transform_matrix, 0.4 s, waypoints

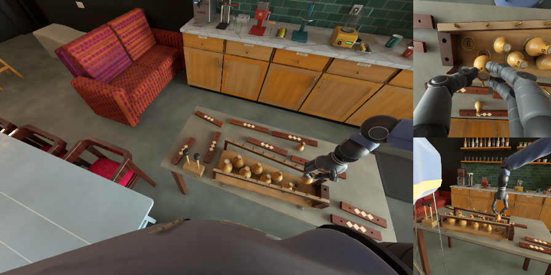R 445 -516 191, 1 -1 -100, 32 95 0, 10, tips 0 -17 177, 15 16 177, -15 14 178. Base. Camera 126 -6 934, 58 4 -82, 5 -100 -1
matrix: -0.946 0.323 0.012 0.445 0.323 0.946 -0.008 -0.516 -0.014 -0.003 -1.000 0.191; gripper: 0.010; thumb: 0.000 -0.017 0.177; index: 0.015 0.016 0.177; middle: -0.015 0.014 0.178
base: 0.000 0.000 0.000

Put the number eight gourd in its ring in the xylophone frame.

matrix: -0.946 0.323 0.013 0.446 0.323 0.946 -0.007 -0.514 -0.015 -0.003 -1.000 0.131; gripper: 0.000; thumb: 0.000 -0.007 0.173; index: 0.015 0.008 0.174; middle: -0.015 0.005 0.174
